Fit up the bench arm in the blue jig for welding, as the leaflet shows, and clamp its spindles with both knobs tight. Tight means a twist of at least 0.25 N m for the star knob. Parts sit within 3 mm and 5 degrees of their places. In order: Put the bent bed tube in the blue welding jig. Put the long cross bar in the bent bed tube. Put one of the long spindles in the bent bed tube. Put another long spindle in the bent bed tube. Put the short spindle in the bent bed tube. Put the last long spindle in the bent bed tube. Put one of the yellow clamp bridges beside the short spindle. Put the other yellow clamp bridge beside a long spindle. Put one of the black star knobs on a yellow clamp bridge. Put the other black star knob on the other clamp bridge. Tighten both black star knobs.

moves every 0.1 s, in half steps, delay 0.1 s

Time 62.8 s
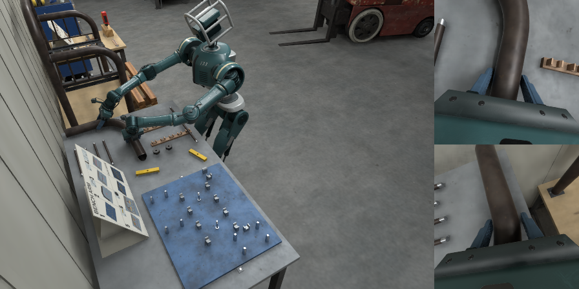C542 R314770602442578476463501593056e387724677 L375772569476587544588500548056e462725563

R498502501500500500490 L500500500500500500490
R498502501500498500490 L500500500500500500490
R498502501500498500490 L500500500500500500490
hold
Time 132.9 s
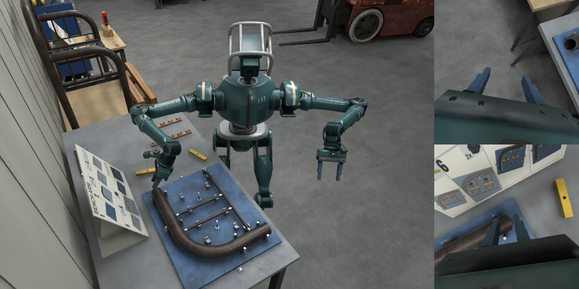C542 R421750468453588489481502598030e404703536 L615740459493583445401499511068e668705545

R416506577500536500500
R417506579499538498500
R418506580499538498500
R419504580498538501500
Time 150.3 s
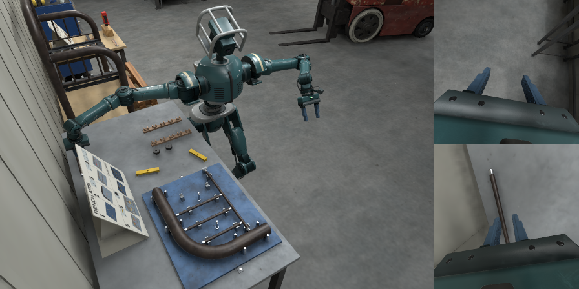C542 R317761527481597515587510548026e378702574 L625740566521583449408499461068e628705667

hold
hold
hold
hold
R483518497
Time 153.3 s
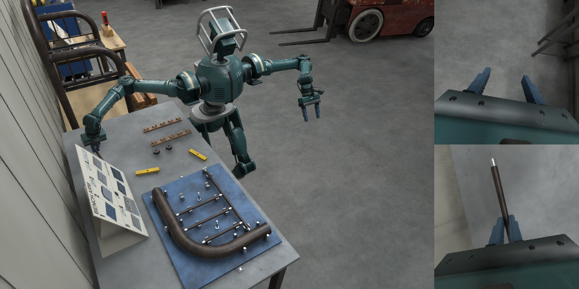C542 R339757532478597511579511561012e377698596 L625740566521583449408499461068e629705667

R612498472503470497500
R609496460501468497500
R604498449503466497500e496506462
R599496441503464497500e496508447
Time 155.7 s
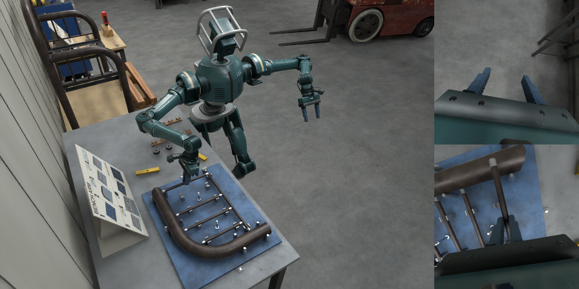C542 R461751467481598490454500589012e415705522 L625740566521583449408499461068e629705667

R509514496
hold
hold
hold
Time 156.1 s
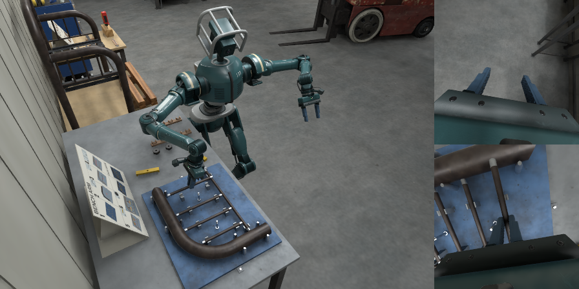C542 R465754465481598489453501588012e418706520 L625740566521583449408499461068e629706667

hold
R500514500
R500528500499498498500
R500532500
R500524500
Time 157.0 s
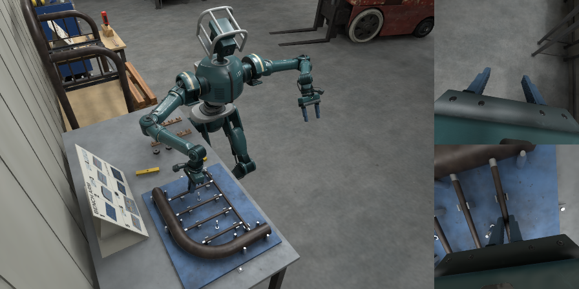C542 R465763465482598489452501588012e418708520 L625740566521583449408499461068e629706667

R500512500
hold
hold
R500500500500500500513
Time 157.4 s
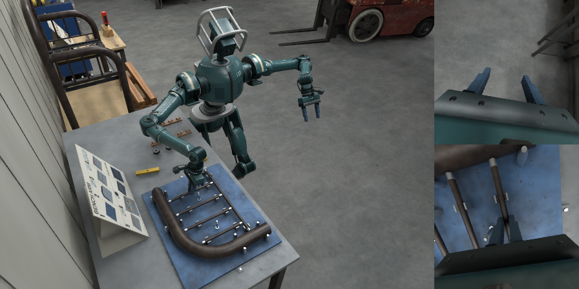C542 R465765465482598489452501588012e418709520 L625740566521583449408499461068e629706667

hold
hold
hold
R500488500
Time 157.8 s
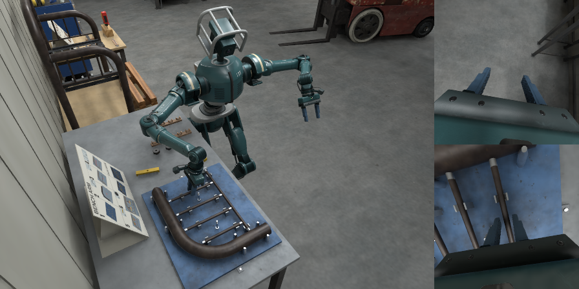C542 R465765465482598489452501588025e418709520 L625740566521583449408499461068e629706667

R500462500
R500442500
R500436500
R500446500
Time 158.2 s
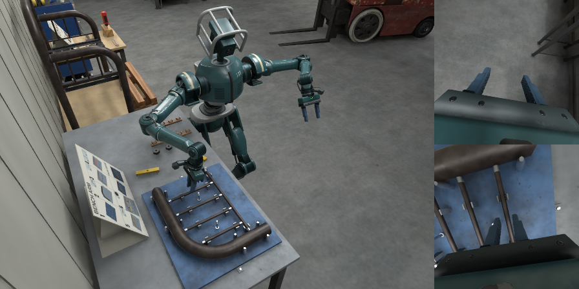C542 R465756465482598489452501588025e418707520 L625740566521583449408499461068e629706667

R500460500
R500476500
hold
R500498500
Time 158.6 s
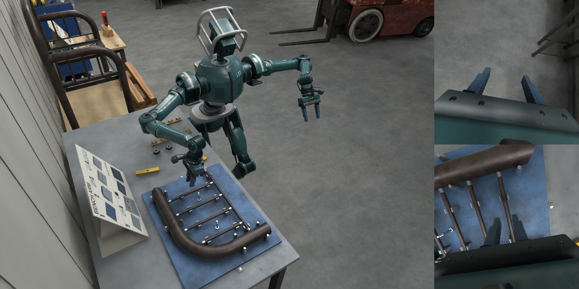C542 R465749465482598489452501588025e418705520 L625740566521583449408499461068e629706667

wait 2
B501501498
B503503494
B505506489
B508509483
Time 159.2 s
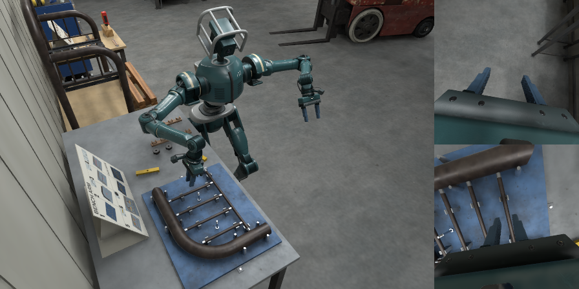C542 R464749465482598489453501588025e418705520 L625740565520583449408499462068e630706666

B511512476
B514514469
B516517464
B519520458
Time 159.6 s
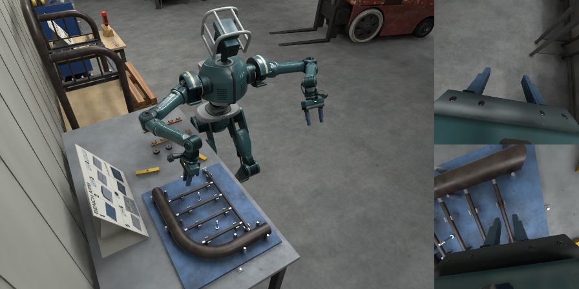C542 R461749466482598490457501590025e417705524 L627740557518583448406499467068e638706655

B521523453
B524525448
B526527444
B528529438
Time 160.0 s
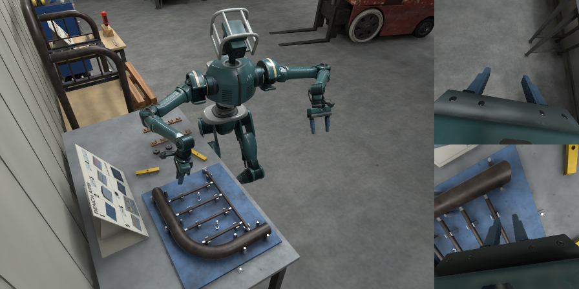C542 R451749470480598493471501596025e416705533 L629740535510583446402499481068e653706633

B530531434
B532533431
B534534428
B535535425
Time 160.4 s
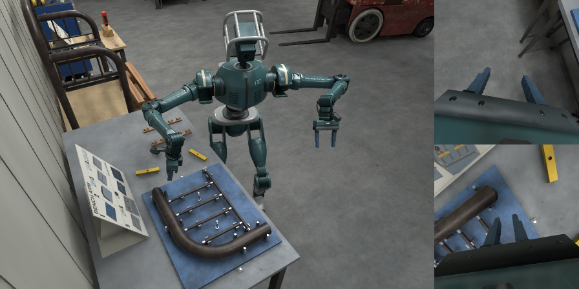C542 R441749475479598496487501599025e417705544 L627740511501583445400499497068e668706599

B536536423
B537537421
B538537419
B539538417
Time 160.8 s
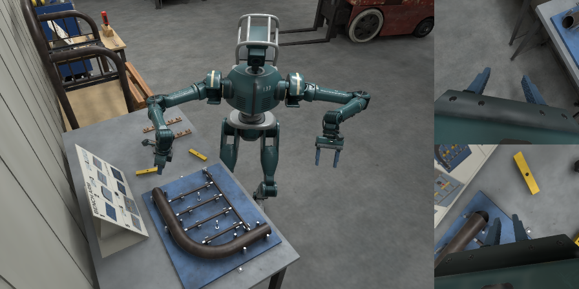C542 R427749486479598501512501599025e421705558 L616740475487584447402499522068e678706555

B539538417
B539539417
B538538418
B537537419
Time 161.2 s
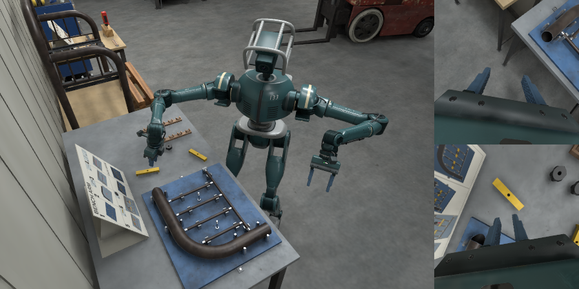C542 R417749500480598506536501593025e428705571 L598740443475584451411499545068e677706506

B537537420
B536537422
B535535425
B534534428
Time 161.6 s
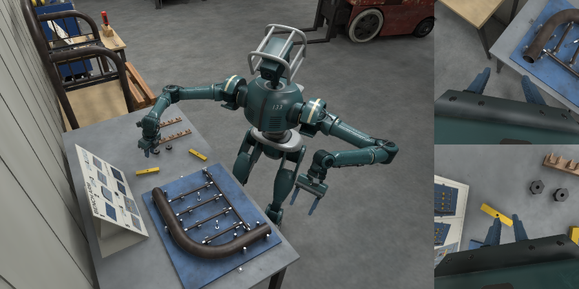C542 R411749514482598510554501584025e438705582 L577740421465584458422499562068e665706461

B532532431
B530531434
B528529438
B526527443
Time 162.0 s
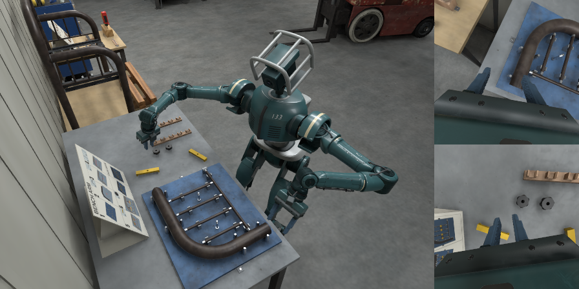C542 R408749530484598514572501569025e448705589 L548740401456584467438499579068e646706425

B524525448
B522523453
B519521458
B516518463
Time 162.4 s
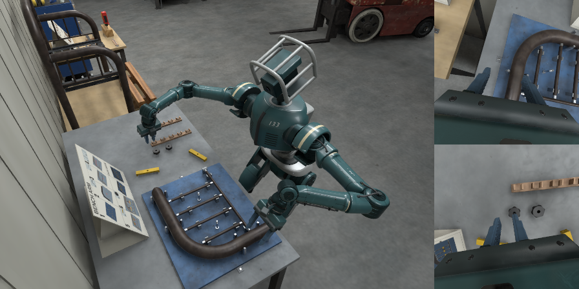C542 R408749540487598516582501557025e457705593 L526740392452584474451499587068e627706400

B514515469
B511512475
B508509481
B505506487
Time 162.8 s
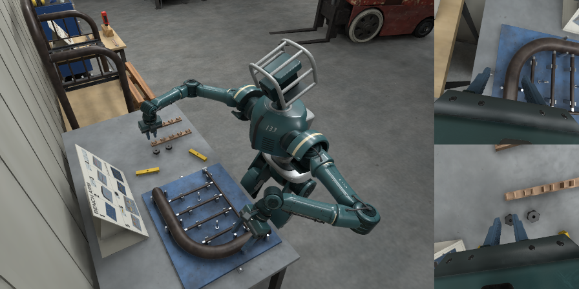C542 R409749547489598518587501549025e463705595 L512740388449584479459499591068e613706387

hold
hold
hold
hold
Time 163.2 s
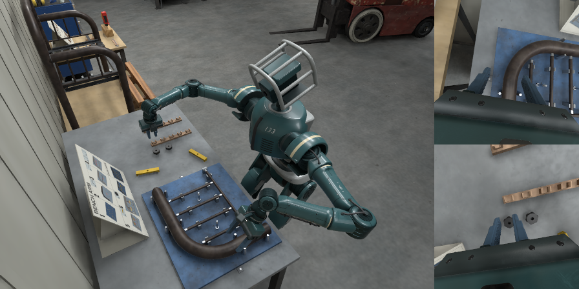C542 R409749549489598518588501547025e464705595 L509740388449583480462499592068e610706384

hold
R499502492503492501523
R498502481505482502500
R498502470506472504500
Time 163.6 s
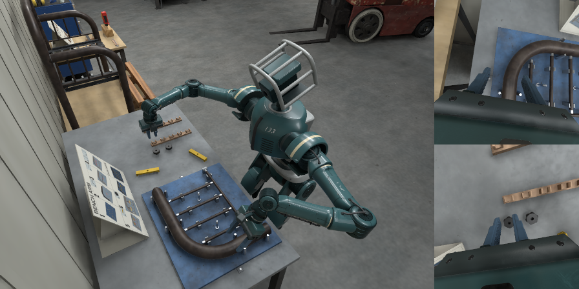C542 R409749548488598518587501549027e464705595 L509740388449583480462499592068e610706384

R497502464507466506500
R497504460510464507500
R496506460510464507500
R495506459508462508500
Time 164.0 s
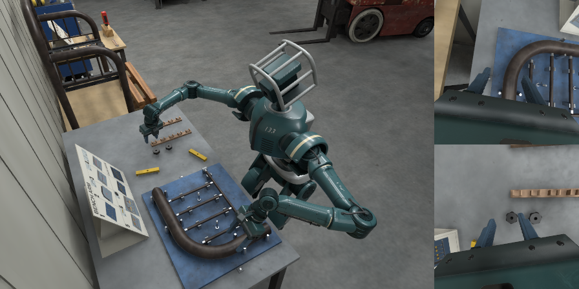C542 R409749542482596520576501565048e462705591 L509740388449583480462499592068e610706384

R495504459507462510500
R497504458507462510500
R497504458506462508500
R497504458504464509500
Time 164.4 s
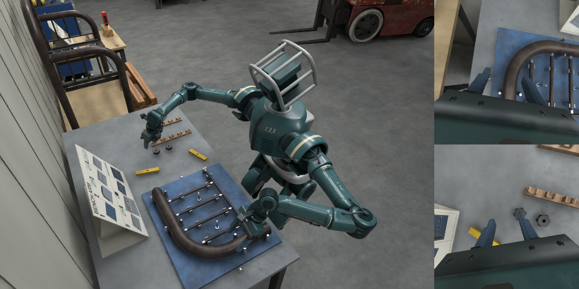C542 R408750534470594519556501583048e461705588 L509740388449583480462499592068e610706384

R497504458505464511500
R497504458505462511500
R498504455502462510500
R496504456502462510500
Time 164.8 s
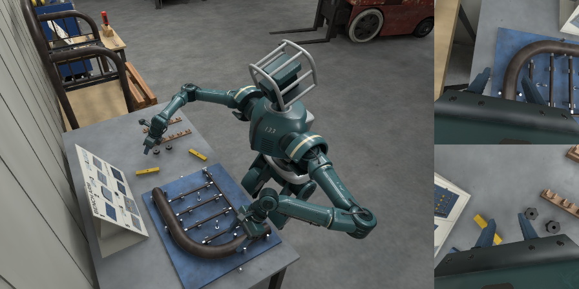C542 R407751524458590512528500596048e460706586 L509740388449583480462499592068e610706384

R498504455500462511500
R498506457500464511500
R498508461500464511500
R500512465499462512500e502502505
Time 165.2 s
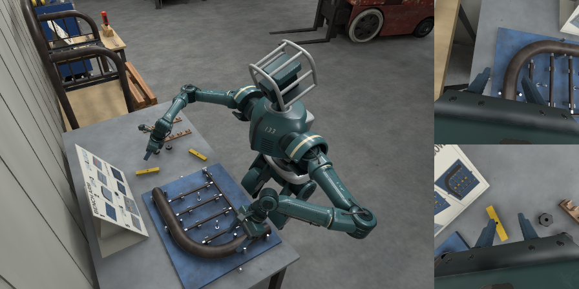C542 R406752515449586501501500600048e460707585 L509740388449583480462499592068e610706384

R498518470499466512500e504504509
R499532472499478507500e501508502
R500546476499488503500e498518490
R500544485
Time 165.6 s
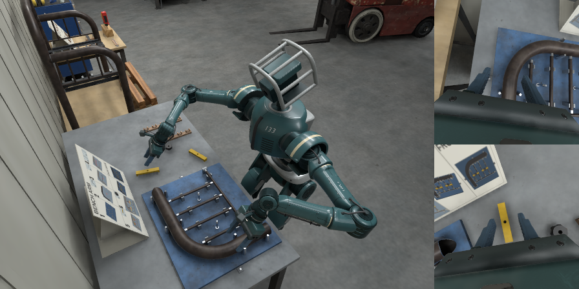C542 R406756508444582488479500598048e460708586 L509740388449583480462499592068e610706384

R501534493
R500520500
R500508500
hold
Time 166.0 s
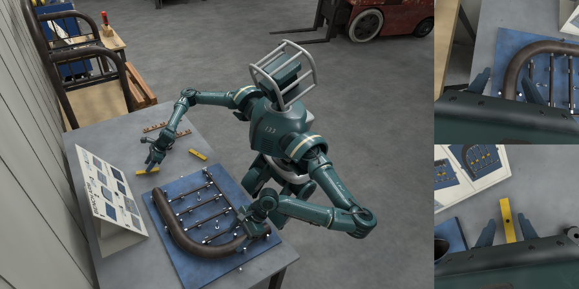C542 R406763506444582487477500597048e460711584 L509740388449583480462499592068e610706384

hold
hold
R497516499
R495530498498502501500
R495536498
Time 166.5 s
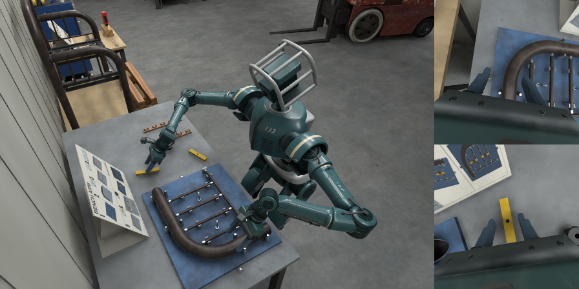C542 R406765506444582487477500597048e460712584 L509740388449583480462499592068e610706384

R497528499
R500516500
hold
hold
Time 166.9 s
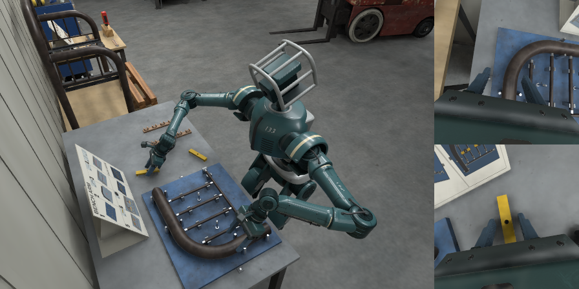C542 R405771506444582487478500598048e460715583 L509740388449583480462499592068e610706384

R500500500500500500460
R500500500500500500460
R500500500500500500460
R500500500500500500465
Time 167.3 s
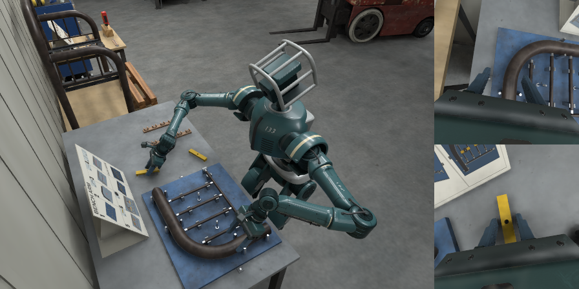C542 R405771506444582487478500597035e460715583 L509740388449583480462499592068e610706384

hold
hold
hold
hold
R500472500
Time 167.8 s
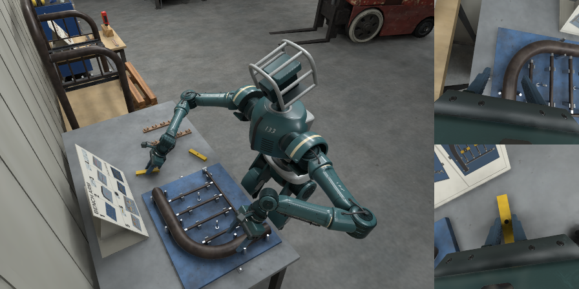C542 R405771506444582487478500597022e460715583 L509740388449583480462499592068e610706384

R502442499
R505416491
R516416482500496500500
R529434467500482500500e496470495
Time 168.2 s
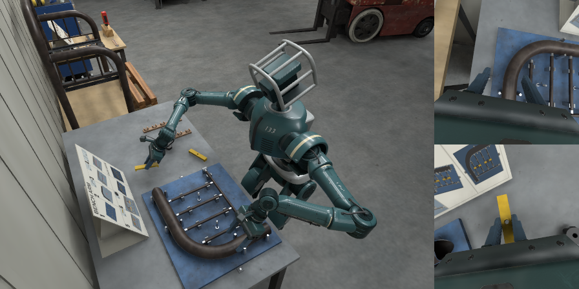C542 R406761505444582487478500597022e460711584 L509740388449583480462499592068e610706384

R543460455500468500500e497476499
R555480443500462500500
R563490435500460500500
R568494431500458500500
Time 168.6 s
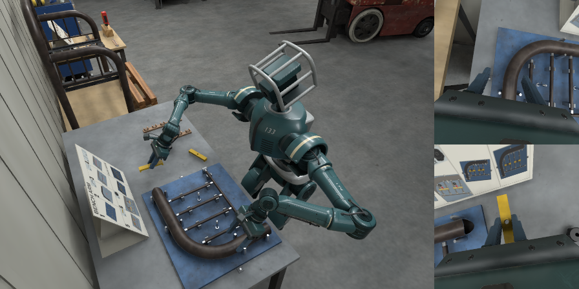C542 R416751494448582475456500590022e459707583 L509740388449583480462499592068e610707384

R568496432500460500500
R567494433500460500500
R567492433500460500500
R568492432500460500500
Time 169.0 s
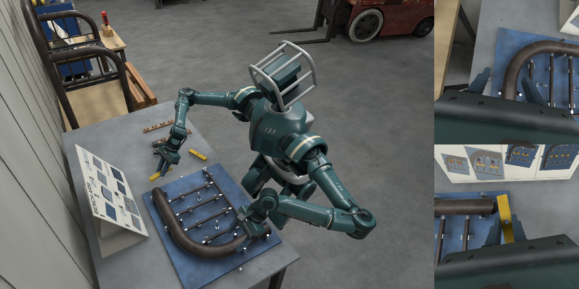C542 R428750482456582463435500576022e458707577 L509740388449583480462499592068e610706384

R569494434500460500500e493494464
R569494434499460498500
R567492435497460499500
R567494435498460501500
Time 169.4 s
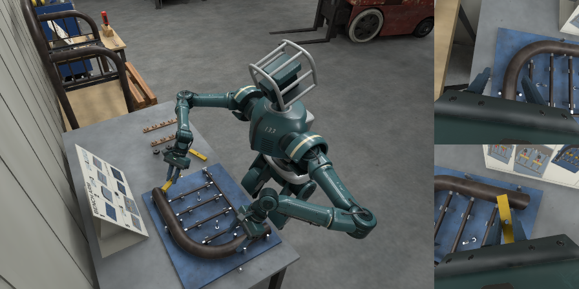C542 R444749466471582451414500551022e456707569 L509740388449583480462499592068e610706384

R568494437500460500500
R570494436500460500500
R568492437500460500500
R568492437500460500500
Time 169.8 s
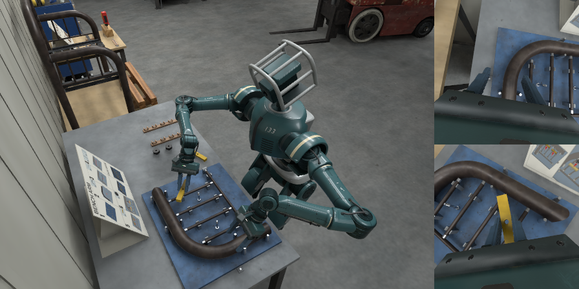C542 R459748453486582444403500523022e455707559 L509740388449583480462499592068e610706384

R568492437498460501500e505496441
R568494437498460501500e507494438
R569492439500460500500
R569492439499460498500
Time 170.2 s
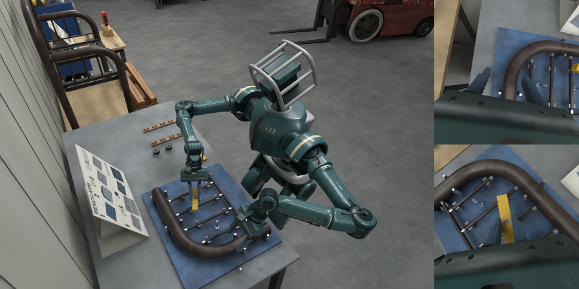C542 R473747439503582443400500494022e456707546 L509740388449583480462499592068e610706384

R567492440499460498500
R566496442500460500500
R563498446498462501500
R552506455498470501500
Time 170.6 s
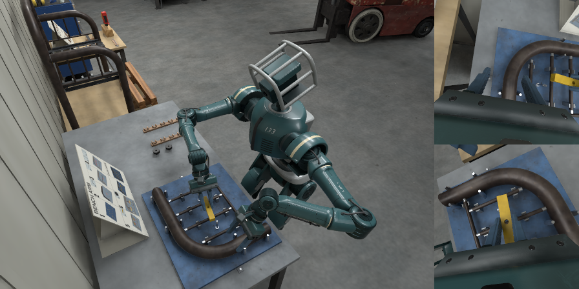C542 R486746428518582446405500469022e460708531 L509740388449583480462499592068e610706384

R538516468500478500500
R522524481500486500500
R511526491
R503518497
